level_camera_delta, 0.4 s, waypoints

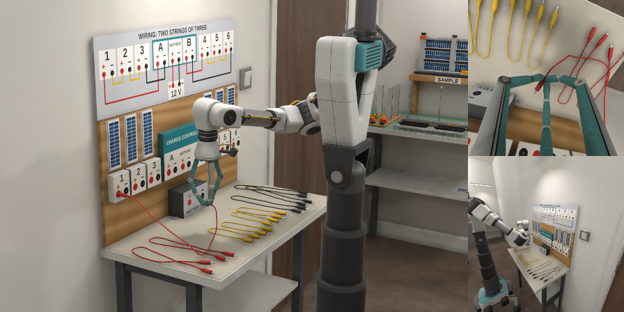R -81 718 1999, -2 100 1, -68 -1 -74, 4, tips 0 -12 199, 3 3 198, -7 6 198. Base. Camera 1631, 0 27 96, 100 0 0

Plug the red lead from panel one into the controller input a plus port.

R458413573506479507496t500507498i493494497m506495497 B500500500
